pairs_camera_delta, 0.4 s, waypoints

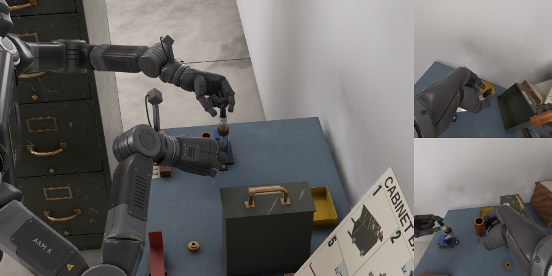R -2 27 1476, 14 9 99, 98 9 -15, 20, tips 15 29 124, 21 64 126, 4 64 125, -12 59 122, -28 61 110. L 35 -69 1638, 33 82 -47, -94 23 -24, 15, tips 15 -25 124, 15 -68 125, 6 -44 74, -10 -40 66, -22 -39 60. Base. Camera 1185, -3 -77 -63

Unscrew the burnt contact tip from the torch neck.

R: position x=-1 y=+0 z=+0 rotation rx=-0.1 ry=+0.0 rz=+0.0 grip=-15 thumb thumb_x=+2 thumb_y=+16 thumb_z=-4 index index_x=-1 index_y=-11 index_z=-3 middle middle_x=+0 middle_y=-6 middle_z=-3 ring ring_x=+0 ring_y=+0 ring_z=+0 | L: position x=+1 y=+3 z=-3 rotation rx=+0.0 ry=-0.1 rz=-0.2 grip=+1 thumb thumb_x=+0 thumb_y=+0 thumb_z=+1 index index_x=+0 index_y=+0 index_z=+0 middle middle_x=+0 middle_y=+0 middle_z=+0 ring ring_x=+0 ring_y=+0 ring_z=+0 little little_x=+1 little_y=+0 little_z=-1
